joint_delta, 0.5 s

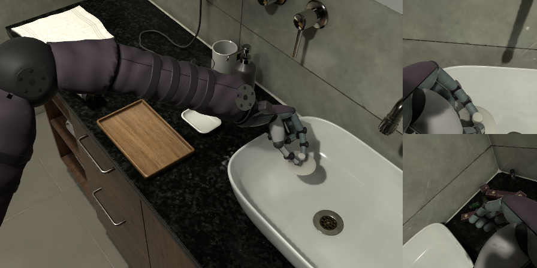R joints 86 -15 78 118 35 12 36, 597 -256 260, 56 63 -53, 60 -76 -27, 114, tips 15 -24 137, 21 109 141, 4 109 141, -13 110 136, -28 111 118. L joints -9 32 -2 92 16 10 14, 735 100 144, 16 -63 -76, -97 -26 1, 2, tips 15 -28 140, 15 -55 140, 7 -36 70, -9 -34 61, -22 -34 55. Torso joints 438. Camera 165 -302 894, 42 55 -72, 80 -60 0

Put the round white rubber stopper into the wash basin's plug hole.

L495507502502502490500498t500496499i500504498m500500500r500501501l500500501
